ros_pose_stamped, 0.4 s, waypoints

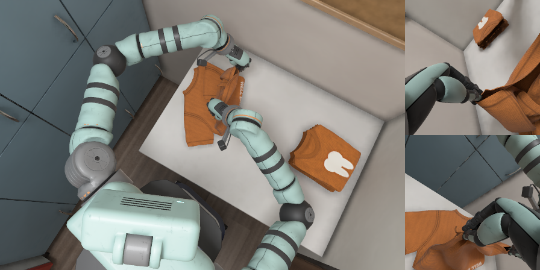R 427 141 156, 6 8 -100, 14 99 8, 0, tips 11 32 104, 18 40 105, 3 39 105. L 600 188 148, 14 -3 -99, -38 92 -8, 0, tips 13 -38 105, 19 -43 106, 4 -36 103. Base. Camera 174 -37 1146, 17 16 -97, 68 -74 0
right_pose: {position: {x: 0.4270, y: 0.1412, z: 0.1560}, orientation: {x: 0.074, y: 0.996, z: 0.040, w: 0.028}}
right_gripper: {position: 0.0000}
right_thumb: {thumb_x: 0.0111, thumb_y: 0.0324, thumb_z: 0.1041}
right_index: {index_x: 0.0183, index_y: 0.0401, index_z: 0.1049}
right_middle: {middle_x: 0.0028, middle_y: 0.0387, middle_z: 0.1049}
left_pose: {position: {x: 0.6001, y: 0.1879, z: 0.1482}, orientation: {x: -0.196, y: 0.978, z: -0.027, w: 0.066}}
left_gripper: {position: 0.0000}
left_thumb: {thumb_x: 0.0133, thumb_y: -0.0383, thumb_z: 0.1049}
left_index: {index_x: 0.0188, index_y: -0.0430, index_z: 0.1058}
left_middle: {middle_x: 0.0041, middle_y: -0.0360, middle_z: 0.1033}
base: {forward: 0.0000, left: 0.0000, turn_left: 0.000}

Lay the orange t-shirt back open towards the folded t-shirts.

right_pose: {position: {x: 0.4381, y: 0.0913, z: 0.1579}, orientation: {x: 0.062, y: 0.997, z: 0.026, w: 0.025}}
right_thumb: {thumb_x: 0.0168, thumb_y: 0.0646, thumb_z: 0.0860}
right_index: {index_x: 0.0144, index_y: 0.0179, index_z: 0.0922}
right_middle: {middle_x: 0.0050, middle_y: 0.0280, middle_z: 0.0981}
left_pose: {position: {x: 0.6111, y: 0.1422, z: 0.1490}, orientation: {x: -0.213, y: 0.973, z: -0.045, w: 0.081}}
left_gripper: {position: 0.0006}
left_thumb: {thumb_x: 0.0174, thumb_y: -0.0728, thumb_z: 0.0851}
left_index: {index_x: 0.0144, index_y: -0.0185, index_z: 0.0923}
left_middle: {middle_x: 0.0044, middle_y: -0.0282, middle_z: 0.0984}
base: {forward: 0.0001, left: 0.0001, turn_left: 0.000}
